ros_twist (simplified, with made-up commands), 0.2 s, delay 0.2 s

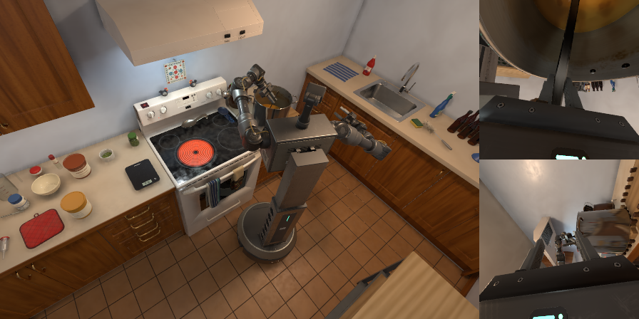R 418 -532 1175, 70 64 32, 29 16 -95, 60. L 547 -46 1222, -46 -60 -66, 67 -72 19, 21. Base. Camera -791 603 2302, 60 -20 -78, -22 -97 7

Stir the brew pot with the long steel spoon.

right_twist: {linear: {x: 0.000, y: 0.000, z: 0.000}, angular: {x: 0.00, y: 0.00, z: 0.00}}
right_gripper: {position: 0.060}
left_twist: {linear: {x: 0.137, y: 0.063, z: -0.015}, angular: {x: 0.24, y: -0.57, z: 0.17}}
left_gripper: {position: 0.000}
cmd_vel: {linear: {x: 0.000, y: 0.000}, angular: {z: 0.00}}
